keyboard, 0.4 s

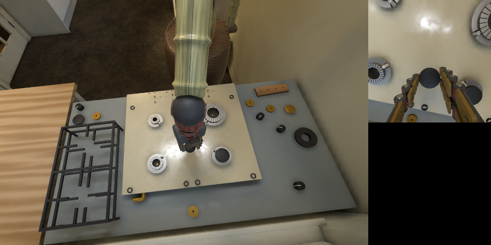R 0 618 191, 0 100 -1, 93 0 38, 44. Base. Camera 747, -3 91 42, 100 4 0

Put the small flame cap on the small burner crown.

> a72 w65 q3 x9
